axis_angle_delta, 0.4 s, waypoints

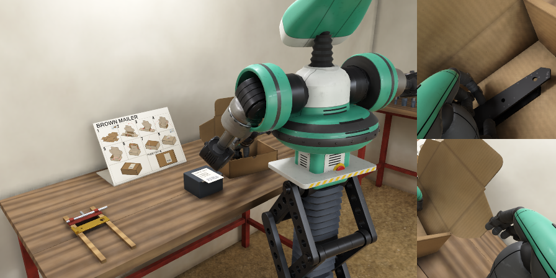R 494 -256 1046, 33 27 -90, 70 57 43, 86, tips 15 -4 124, 21 98 125, 4 97 125, -13 98 122, -28 99 105. L 502 -12 865, -2 0 -100, -100 -2 2, 13, tips 18 -28 107, 17 -66 108, 6 -45 63, -10 -43 56, -22 -42 51. Base. Camera -859 766 1559, 86 -39 -34, -42 -91 -3

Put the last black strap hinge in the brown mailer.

right position: 0.0 0.0 0.0; gripper: 8.6; thumb: 0.0 0.1 0.0; index: 0.0 0.0 0.0; middle: 0.0 0.0 0.0; ring: 0.0 0.0 0.0; little: 0.0 -0.1 0.0
left position: 0.0 0.0 -1.9; rotation: -0.61 -0.80 0.02 0.3; gripper: 0.0; thumb: 0.0 -0.7 -0.3; index: 0.1 0.7 -0.3; middle: 0.0 0.0 0.0; ring: 0.0 0.1 0.0; little: 0.1 0.1 0.0
base: 0.0 0.0 0.0
